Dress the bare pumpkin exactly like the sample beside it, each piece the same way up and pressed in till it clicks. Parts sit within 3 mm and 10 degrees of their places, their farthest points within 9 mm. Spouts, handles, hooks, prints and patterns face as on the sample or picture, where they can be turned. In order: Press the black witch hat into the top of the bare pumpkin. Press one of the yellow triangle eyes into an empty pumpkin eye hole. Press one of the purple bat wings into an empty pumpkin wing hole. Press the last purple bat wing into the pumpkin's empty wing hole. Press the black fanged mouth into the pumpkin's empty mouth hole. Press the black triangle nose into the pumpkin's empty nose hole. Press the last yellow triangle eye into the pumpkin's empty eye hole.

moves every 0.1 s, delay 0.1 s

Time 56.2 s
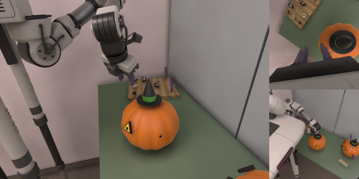C527 R491562388514586549581519444042e474488444

R521498549493490498500
R521500549494490498497
R523502549494491498500
R523504548494492498500
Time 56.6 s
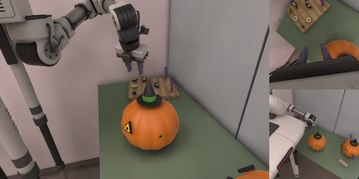C527 R500561412509591541589511456042e448495465

R523505548494492499500
R524506548495492499500
R524508548495492498500
R524509548495492498500
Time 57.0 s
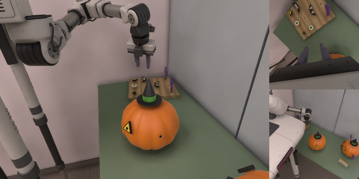C527 R509564432505594534594507467039e437502472

R525509547495493498500e488520509
R525509547495493498497e493517506
R525511547496493498500e496516505
R525511547496493498500
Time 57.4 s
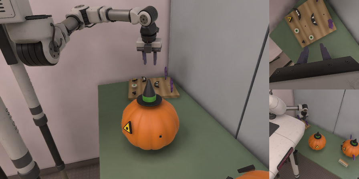C527 R517568450504596528597503475039e433508474

R526512546496494498500
R526513547496494498500
R526513547496494499500
R527514546496494499500
